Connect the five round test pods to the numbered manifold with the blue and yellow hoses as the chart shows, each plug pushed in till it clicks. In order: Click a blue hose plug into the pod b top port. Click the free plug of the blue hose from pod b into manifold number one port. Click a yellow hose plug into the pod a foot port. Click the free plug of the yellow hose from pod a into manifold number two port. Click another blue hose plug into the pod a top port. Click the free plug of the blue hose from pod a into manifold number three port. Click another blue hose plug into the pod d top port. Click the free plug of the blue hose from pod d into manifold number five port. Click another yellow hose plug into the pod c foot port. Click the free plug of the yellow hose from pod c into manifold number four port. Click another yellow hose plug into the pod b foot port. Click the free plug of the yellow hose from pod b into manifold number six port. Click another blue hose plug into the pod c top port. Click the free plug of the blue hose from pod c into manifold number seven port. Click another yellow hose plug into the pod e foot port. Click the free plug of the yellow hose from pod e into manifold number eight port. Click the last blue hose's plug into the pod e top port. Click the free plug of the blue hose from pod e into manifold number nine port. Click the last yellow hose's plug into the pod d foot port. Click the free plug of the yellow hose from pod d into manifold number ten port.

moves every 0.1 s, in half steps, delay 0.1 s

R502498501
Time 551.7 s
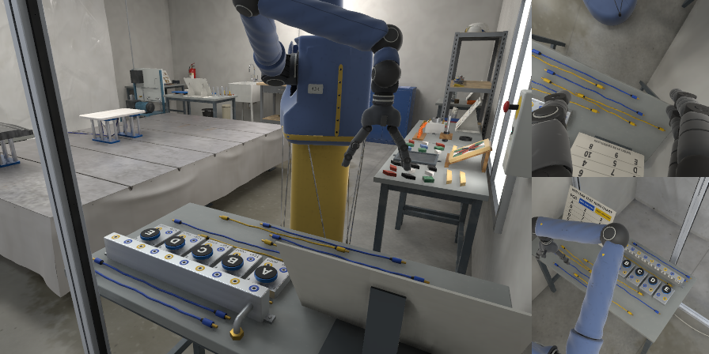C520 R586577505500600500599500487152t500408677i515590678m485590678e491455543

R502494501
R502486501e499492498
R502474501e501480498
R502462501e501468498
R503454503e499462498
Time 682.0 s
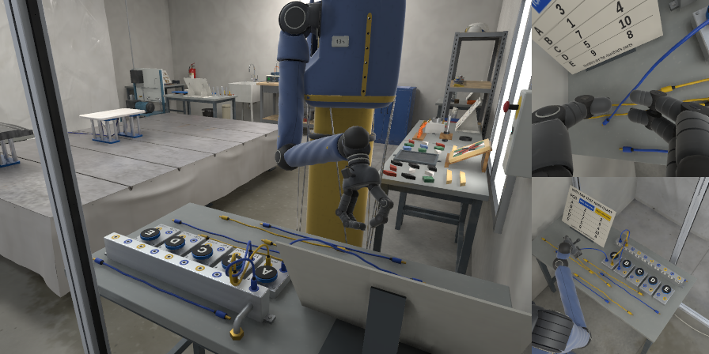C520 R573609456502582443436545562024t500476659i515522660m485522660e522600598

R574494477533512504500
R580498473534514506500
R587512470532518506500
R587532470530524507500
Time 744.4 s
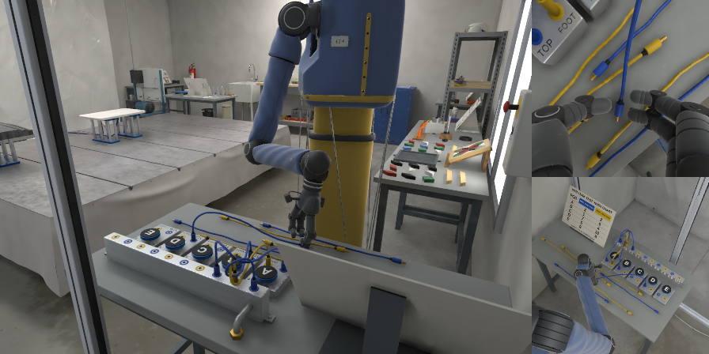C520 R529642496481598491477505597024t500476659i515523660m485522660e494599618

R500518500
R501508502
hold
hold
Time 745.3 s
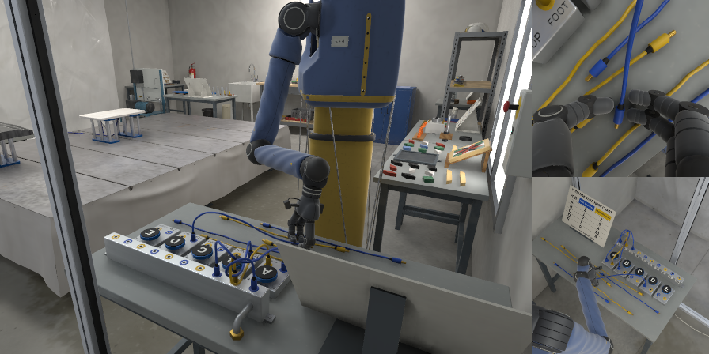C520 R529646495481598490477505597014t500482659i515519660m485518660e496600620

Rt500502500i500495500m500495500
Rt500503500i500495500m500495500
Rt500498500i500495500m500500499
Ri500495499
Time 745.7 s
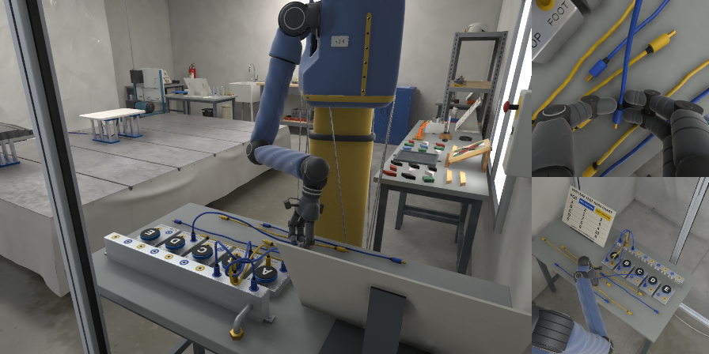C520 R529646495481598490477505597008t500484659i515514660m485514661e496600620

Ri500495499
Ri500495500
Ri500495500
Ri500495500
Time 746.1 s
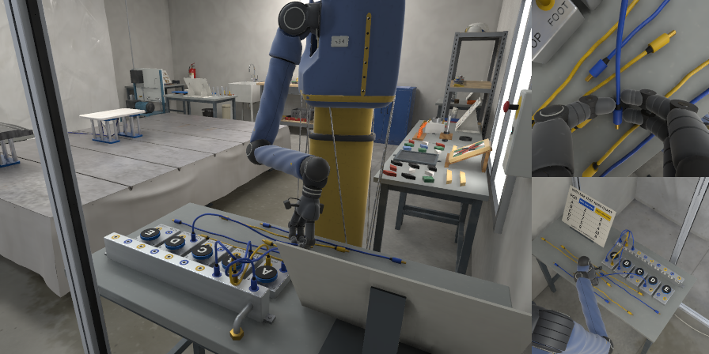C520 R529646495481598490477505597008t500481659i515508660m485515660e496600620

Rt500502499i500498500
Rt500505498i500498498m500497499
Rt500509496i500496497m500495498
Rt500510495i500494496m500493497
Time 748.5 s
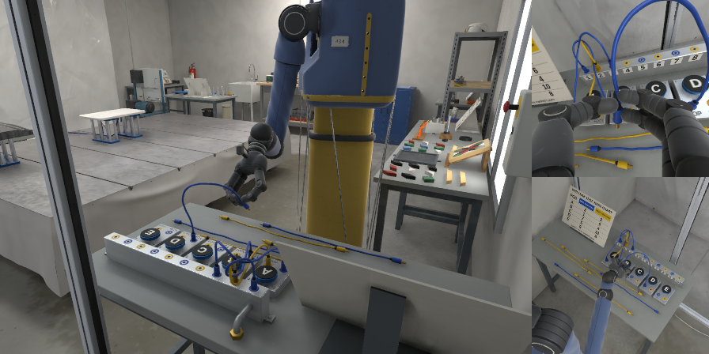C520 R478603484474557422417529548001t500485659i515505661m485512659e505603659

R429512459472496531500e463490508
R434516449473498532500e471494491
R441520440475500532500
R443522433475502532500
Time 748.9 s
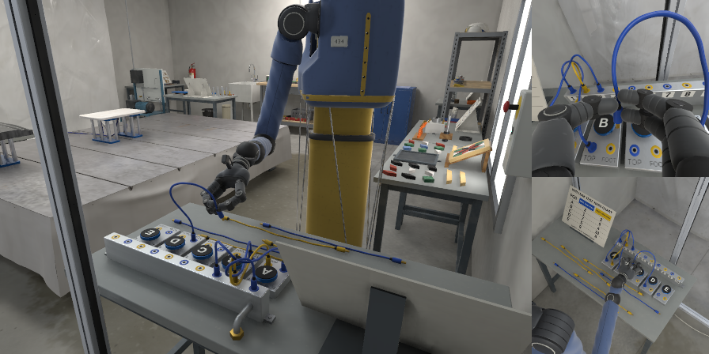C520 R463605473467536413411519541001t500485659i515505661m485512659e499602657

R448524429477504531500
R453528425477504533500e495504428
R458526428481504530500e493500422
R462524433484504522500e493498422
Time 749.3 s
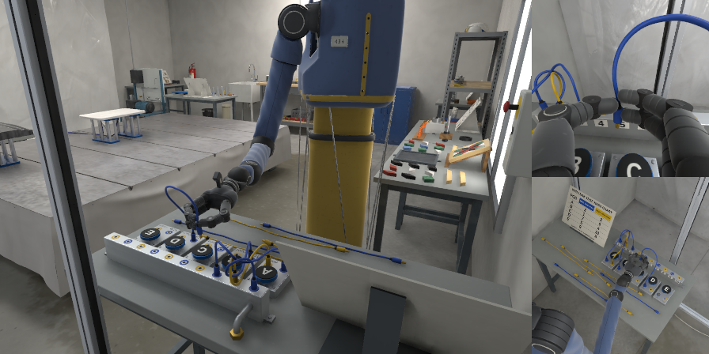C520 R452610458460514409409506541001t500485659i515505661m485512659e498603644

R471518446492504513500e495496434
R481512464
R492506482
Rt500508496
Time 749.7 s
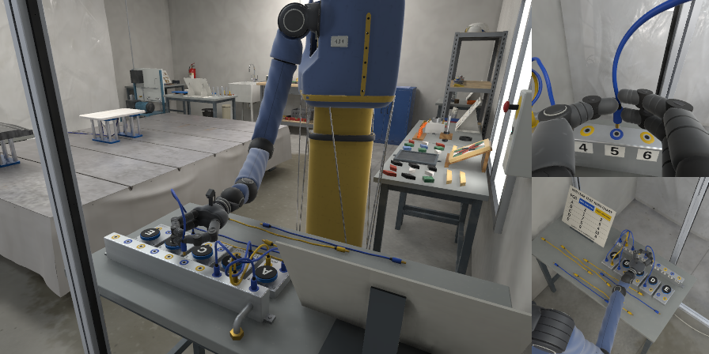C520 R446613448458505410409500542001t500485659i515505661m485512659e497602634

R502498499t500505498i500495497m500496499
Rt500504498m500497499
hold
Ri500495497
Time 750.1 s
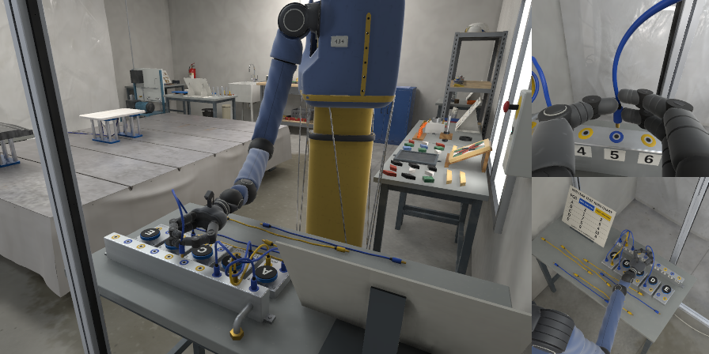C520 R446614447458506410409500542002t500485659i515506661m485512660e497602634

hold
hold
hold
hold
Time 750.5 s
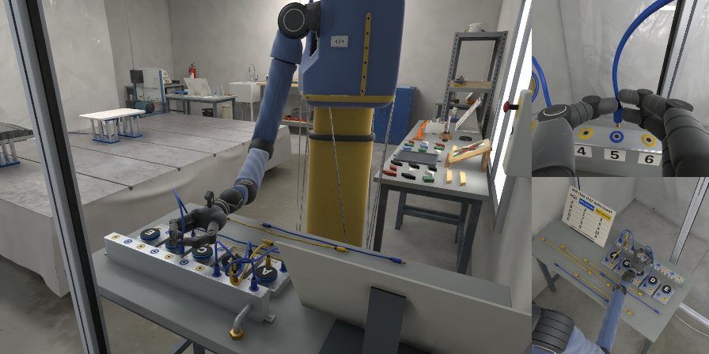C520 R446614447458506410409500542002t500485659i515506661m485512660e497602634

R503496501498500501500
hold
R504500505503500497500
R505504509506500494500
R506506513508500491500
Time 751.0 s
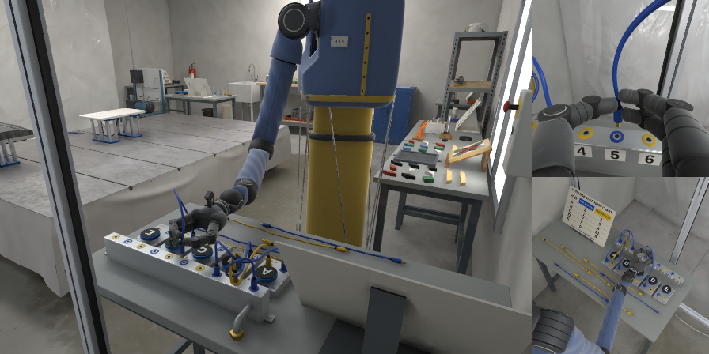C520 R446614447458507410409501542002t500485659i515506661m485512660e498602635

R506506511509500490500
R502504506
R499504498
R499506496
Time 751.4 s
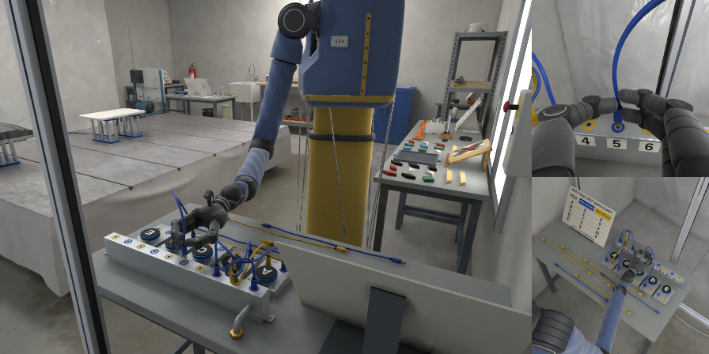C520 R446616449458514410410504543002t500485659i515506661m485512660e498602635

R500504494
R501504496
R501504497
R501506502
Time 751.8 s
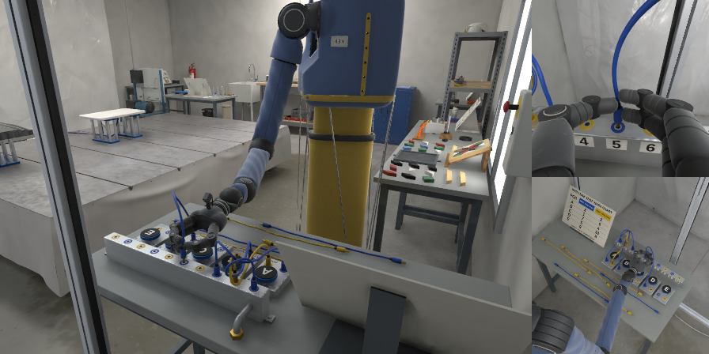C520 R446618447458514410410504543002t500485659i515506662m485512660e498602634

R501504502
R503504501t500505497m500496498
R503502501t500506497i500494496m500495498
Rt500507497i500493496
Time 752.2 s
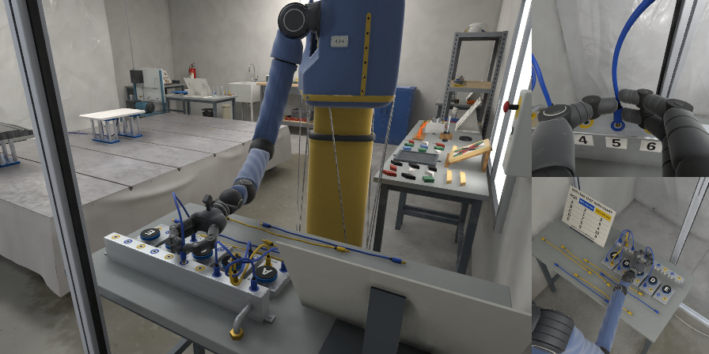C520 R446619447458514410410504543002t500485659i515506662m485512660e498602634

Rt500508496i500493495m500494497
Rt500509495i500492495m500493497
R503504503t500510495
R504508505i500491495
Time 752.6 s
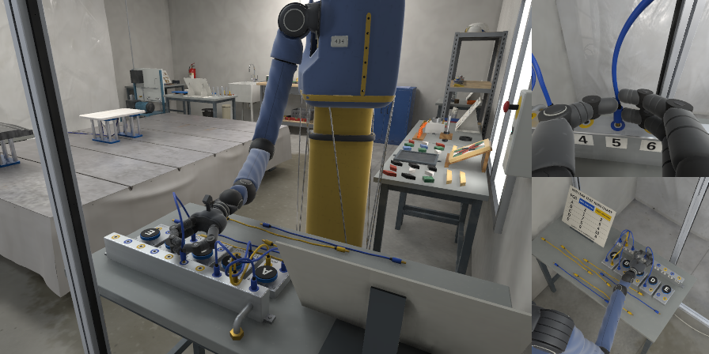C520 R446619447458514410410504543002t500485659i515506661m485512660e498602634

R503512503
R500514500m500492496
R501514502
R504518507502500499500
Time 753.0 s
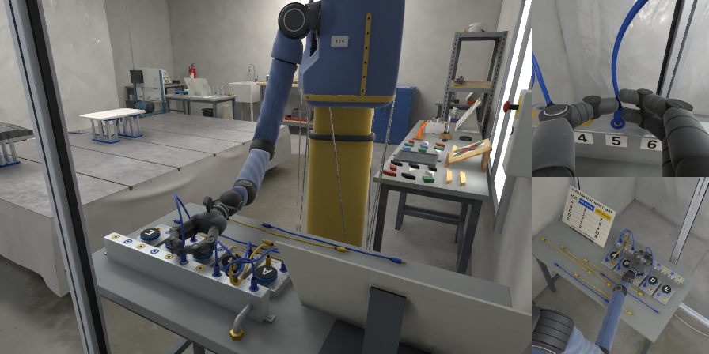C520 R446620447458513410410504543001t500485659i515506662m485512660e499602633

R504522507
R503526503e496500499
R503522501
hold
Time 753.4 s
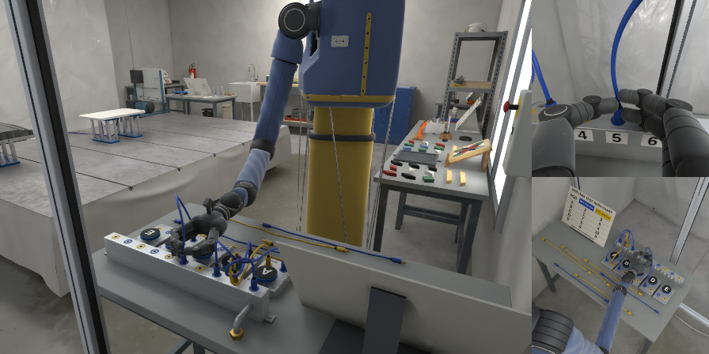C520 R446622448458513410410504543001t500485659i515505662m485512660e498602633

R501512502
R501502502
R501498502
R501496502
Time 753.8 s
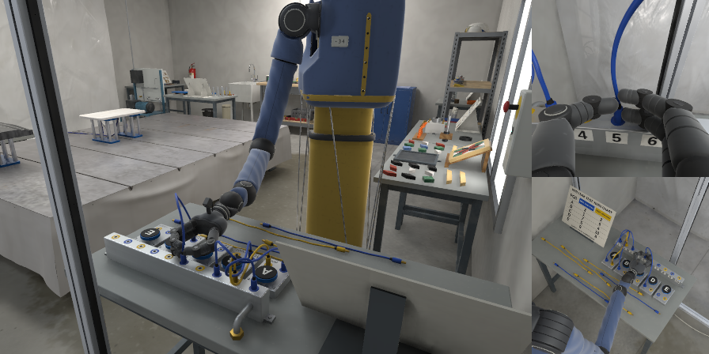C520 R446622448458514410410504543001t500485659i515505662m485512660e498603634

R501498504
R501502504
hold
hold
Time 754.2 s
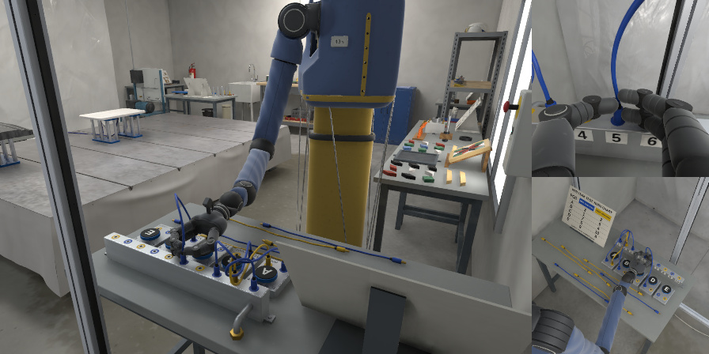C520 R446622448458514410410504543001t500485659i515505662m485512660e498603634

Rt500509495i500492495
R503500503t500503497i500501497m500499498
Rt500494500i500512498m500506499
R504500505t500490501i500516499m500510500
R504500507t500490501i500515499m500510500
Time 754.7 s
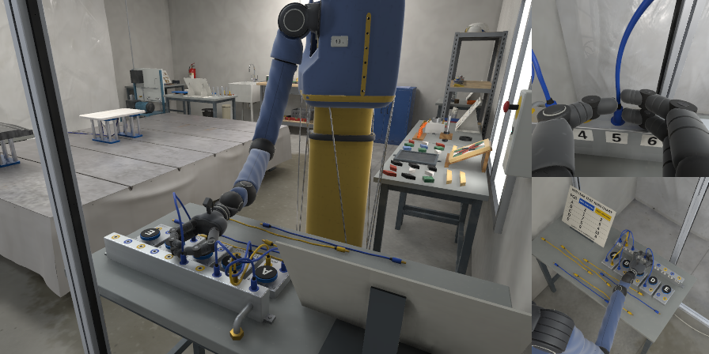C520 R446622448458514410410504543012t500481659i515514660m485517659e499603634

R505496509t500494500i500509500m500506501
R511492520t500498499i500503500
R520488535t500500499
R535480554508500504500e503502552
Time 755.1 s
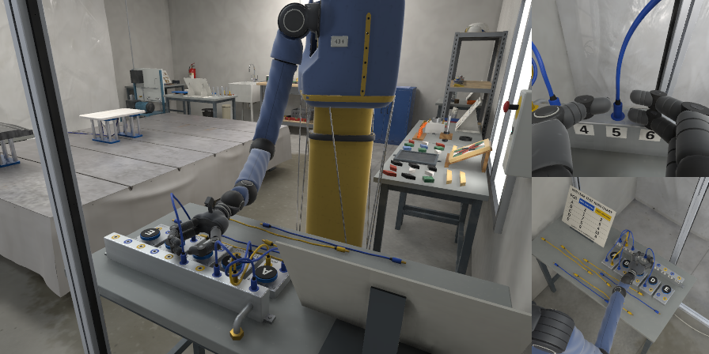C520 R448621452458514410410504543025t500475659i515523660m485522660e500603638

R545474565516500509500e498500562
R551472563526498514500
R553474556531496517500
R555472549536494518500
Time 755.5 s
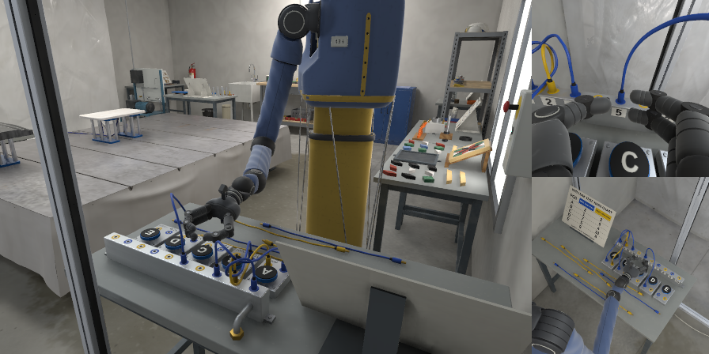C520 R457617465458525413409489541025t500475658i515523660m485522660e499603650

R554472547537494517500
R556468546537492515500e485494518
R552464548537490515500e477492514
R546458550536488513500e471492508
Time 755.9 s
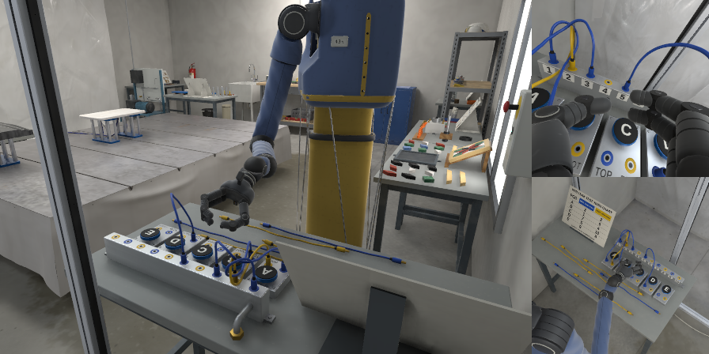C520 R468611475459542419410469530025t500475658i515523660m485522660e497602655

R541452552537486511500e467490503
R535446554537484511500e455486498
R533446552537482509500e449484494
R538458550536480507500e449484492
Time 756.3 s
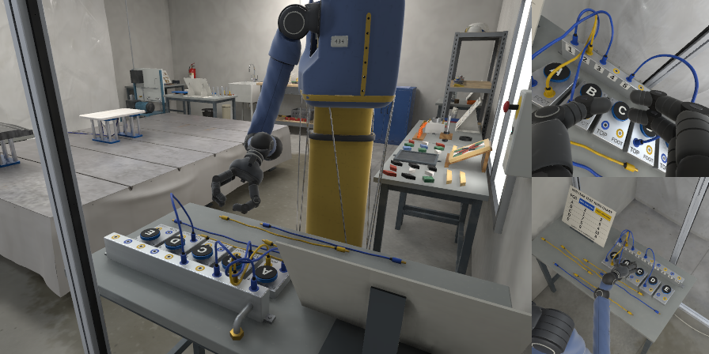C520 R475602486463558427410457511024t500476658i515523660m485522660e489599656

R548470549535478505500
R560482545535476505500
R564490539535476505500
R566498533533476504500
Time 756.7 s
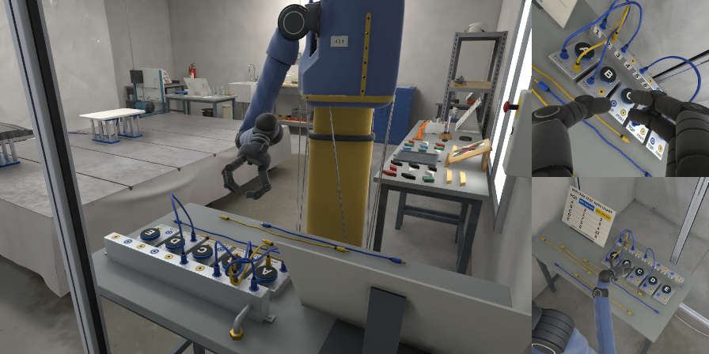C520 R486599496472573438412454486024t500476658i515523660m485522660e479596654

R567504530534474501500
R570512525534474499500
R568516519532474500500
R559526507532474500500e581524451
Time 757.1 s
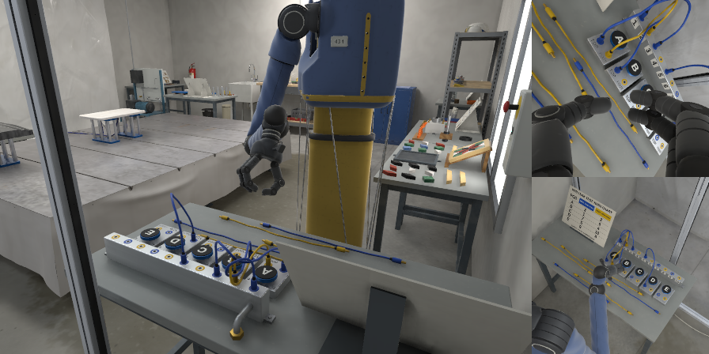C520 R499602502481585451418459460024t500476658i515523660m485522660e495602649

R549538496533474497500e582522443
R537548490533474497500e582518443
R528554490531474498500
R519556494531474498500
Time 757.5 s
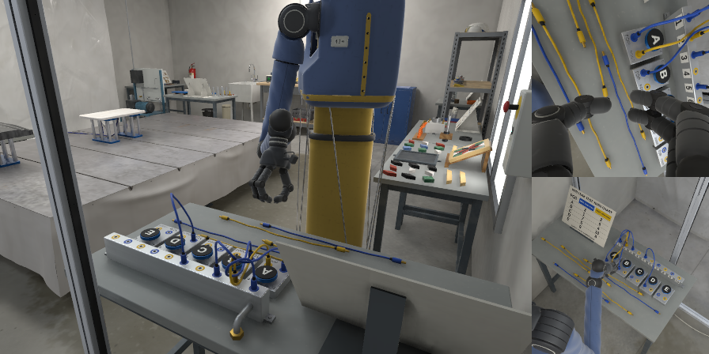C520 R507612501489594469428471437024t500476658i515523660m485522660e511605639

R513558495530474496500
R507558496530474494500
R505558496530474494500
R503558497528474495500
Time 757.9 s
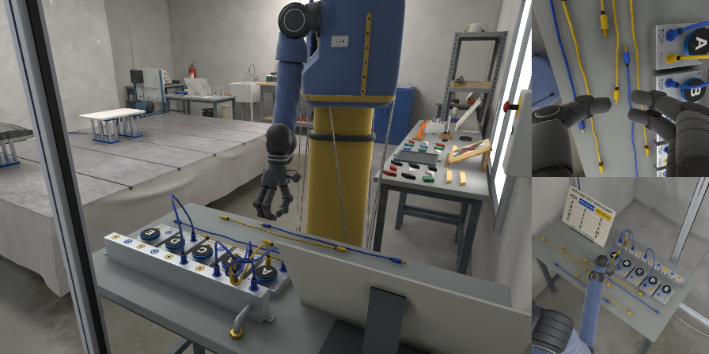C520 R509625500497599489441489420024t500476658i515523660m485522660e522606629

R504558499525478494500
R502546499516486497500
R503530501
R501512502
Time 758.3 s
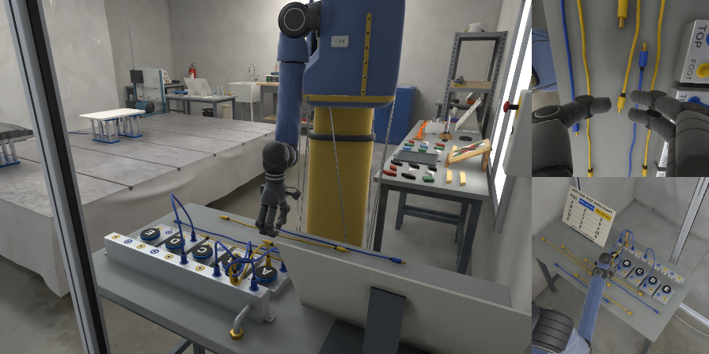C520 R509636500500600501450501414024t500476658i515523660m485522660e525606624

hold
hold
R502510499500508500500
R499522498500516500500
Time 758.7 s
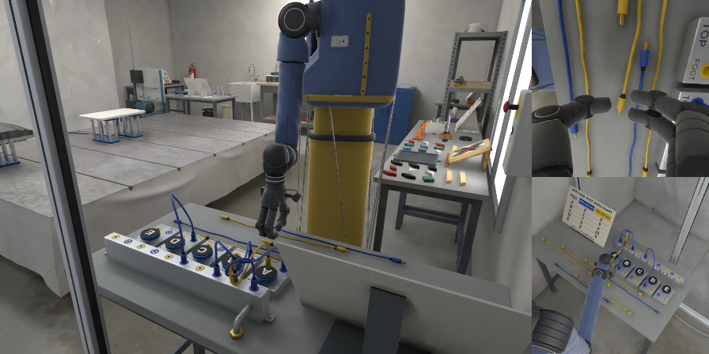C520 R509637500500600501448501415024t500476658i515523660m485522660e525606624

R499526496500520500500
R499526496500518500500
R499530498500512500500
R501534502
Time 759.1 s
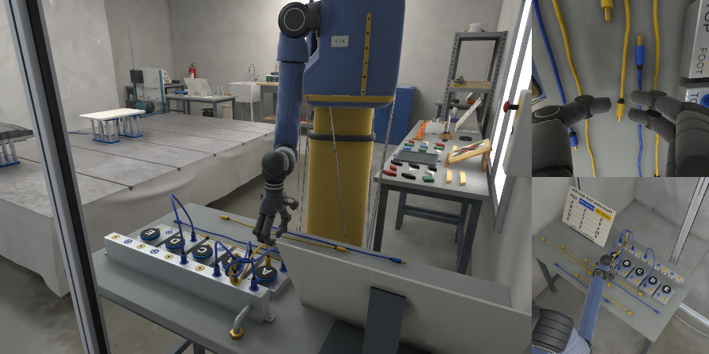C520 R508644499501600501438501422024t500476658i515523660m485522660e524606624

R503528501
R503518501
R503508501
hold
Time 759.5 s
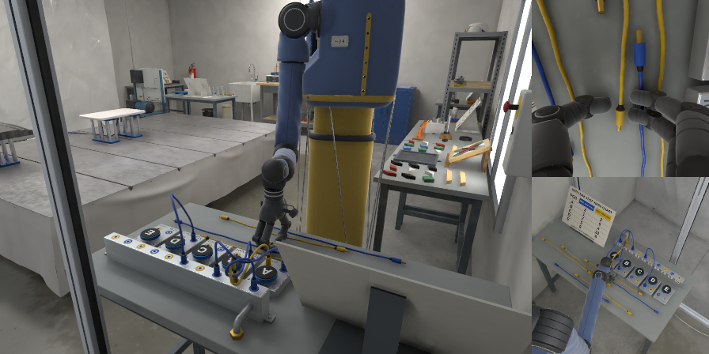C520 R508648499501600501438501422024t500476658i515522659m485522660e525606625

hold
R503502503500500500500
Rt500505500i500496501m500495500
hold
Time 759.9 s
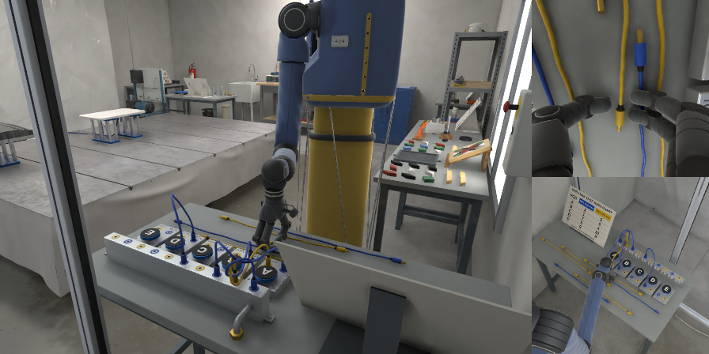C520 R508648499500600500437500422023t500476658i515522659m485522660e525606626

Rt500505500
Rt500503500i500495500m500495500
R503502503t500503500i500495500m500495500
Rt500503500m500495500
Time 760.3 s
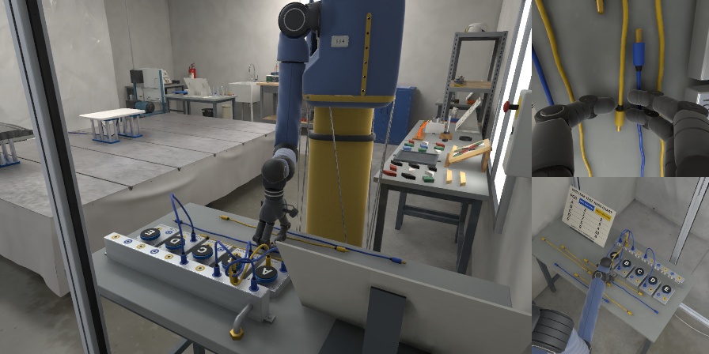C520 R508648499500600500437500422013t500482658i515517660m485517660e525606626

Rt500503500i500496501m500495500
Rt500503500i500496501m500495500
Rt500504500i500496501m500495500
Rt500504500i500495500m500498500
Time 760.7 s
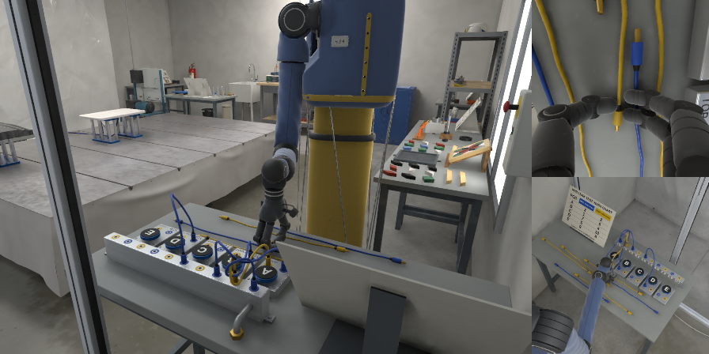C520 R508648499500600500437500422006t500485659i515514660m485514661e525606625

Rt500498500i500495500m500500499
Ri500495500
Rt500502499i500499499m500497499
Rt500507497i500497498m500495498
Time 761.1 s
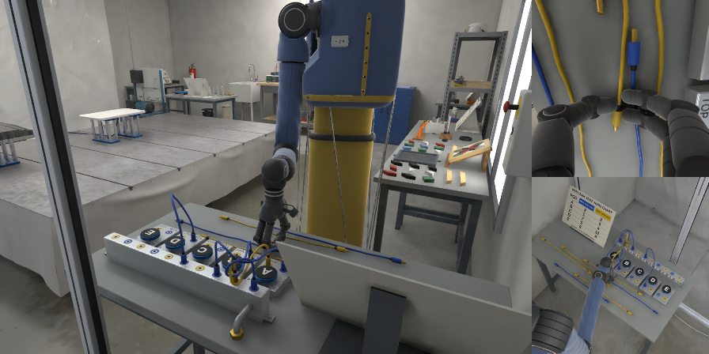C520 R508648499500600500437500422005t500484659i515511660m485513660e525606625

Rt500510495i500495497m500493497
Rm500493497
R503496503t500507496
R501484504t500504498i500497499m500495499
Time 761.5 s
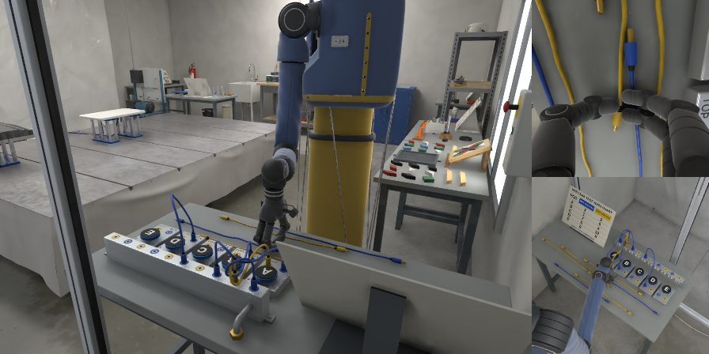C520 R508647499500600500437500422002t500487658i515510659m485512659e525606625

R502472506496504501500t500502499i500499500m500497499
R500462506487512505500
R498460507479520507500
R496462508473524507500
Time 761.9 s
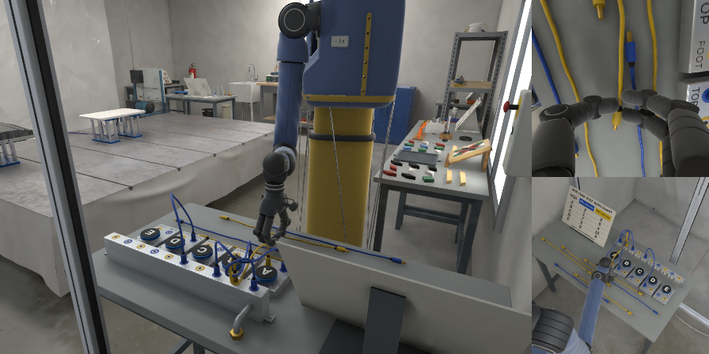C520 R508641499497600492432492428003t500486659i515511660m485513660e522606630

R495464510471524508500
R493464511470524506500
R491464511472526505500
R490468514472526503500
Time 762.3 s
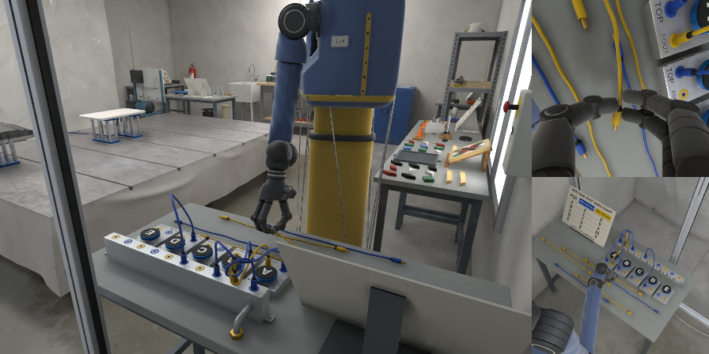C520 R506634501490596473421476444003t500486659i515511660m485513660e516606643

R486468515470524504500
R485472518469524502500
R481472519469524502500
R480476522469524502500
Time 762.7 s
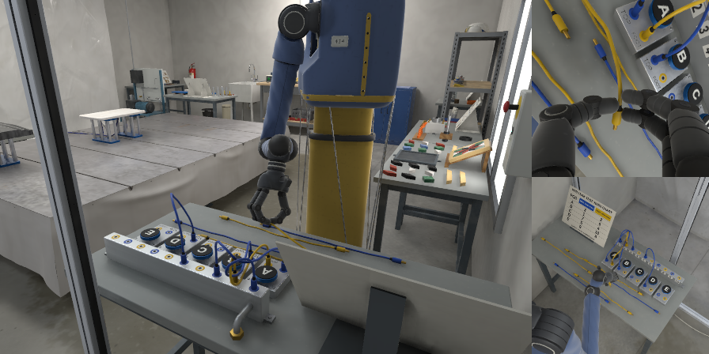C520 R502628504483588456413465465003t500486659i515511660m485513660e506604656

R477478520471522501500
R473480520470524500500
R472480518468524500500
R472482516468524500500
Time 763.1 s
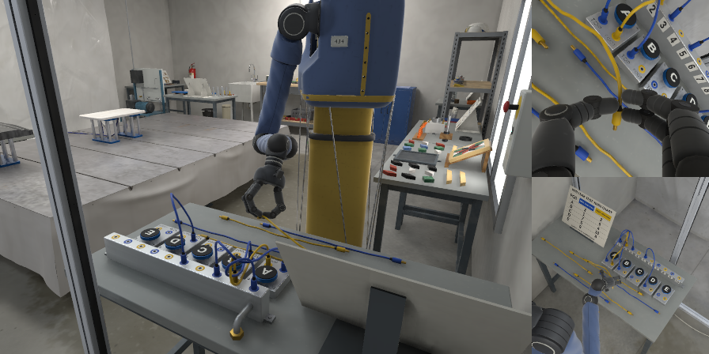C520 R496624507474577442409461488003t500486659i515511660m485513660e502601668

R468484513468524500500
R463488510468524500500
R460492507468524500500
R461494505468524498500t500504498i500498499m500496499
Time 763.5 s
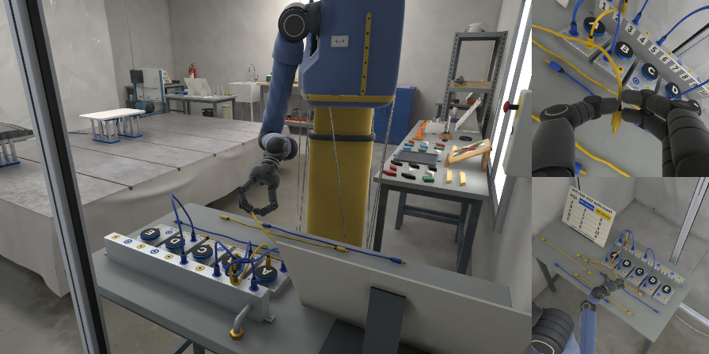C520 R488621508465564432408463513002t500487659i515510659m485512660e509600678

R460496501468522498500
R460500495470522500500t500505497i500498499m500495498
R458502489470524500500t500506497i500498499m500494498
R460502482468524500500i500498499
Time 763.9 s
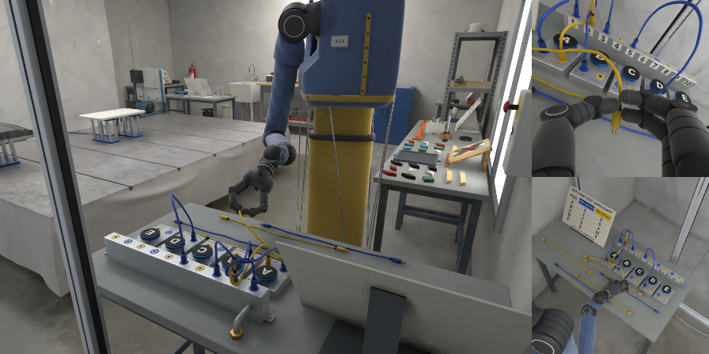C520 R479621507454550426411469535000t500487659i515508658m485512660e515601681

R461506479468524500500t500506496i500498499
R463508477468522500500t500507496i500498499m500493497
R462508475466522499500t500508495i500498499e525512468
R461510473466522501500i500498499m500492496e524512460
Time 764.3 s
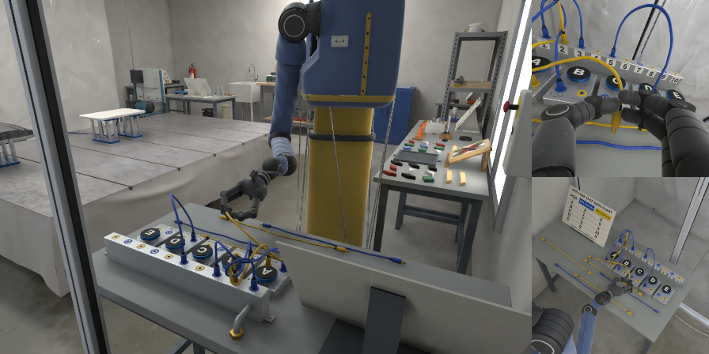C520 R470622502443533425418481554000t500488659i515505657m485512660e522603677

R463510470466522501500
R466510467466520501500
R465510465469516502500
R460512463475514502500
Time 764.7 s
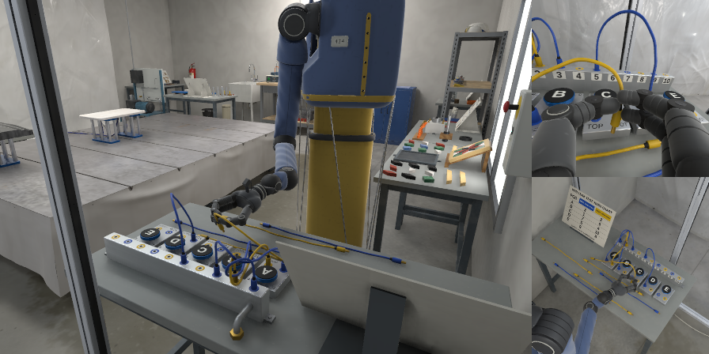C520 R462624495432516428427495568000t500488659i515504657m485512660e527605666

R463510466483510499500
R473506475491504499500
R485502486
hold
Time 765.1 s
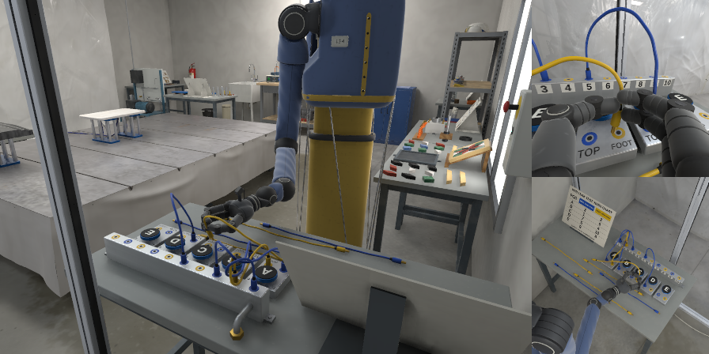C520 R455626489429510430430501571000t500488659i515504657m485512660e527606658

hold
hold
hold
hold
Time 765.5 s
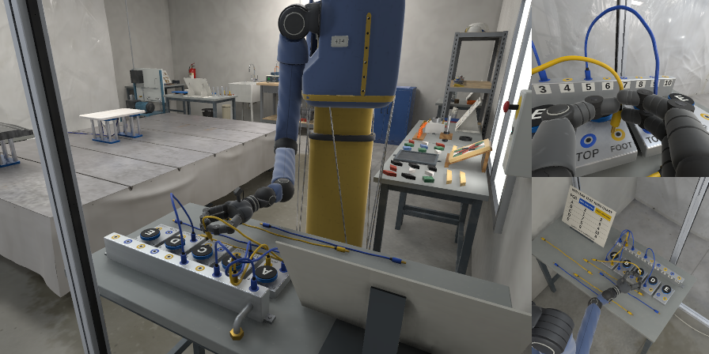C520 R455626489430510430429501571000t500488659i515504657m485512660e527606658

hold
hold
hold
hold
